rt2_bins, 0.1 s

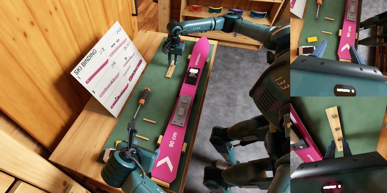R 527 -259 53, -1 0 -100, 100 0 -1, 22. L 463 318 169, -2 -61 -79, -100 4 0, 72. Base. Camera 338 536 745, 28 -57 -77, -93 -36 -7

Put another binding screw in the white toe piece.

0 128 129 125 128 128 128 204 128 128 128 128 128 128 88 128 128 128
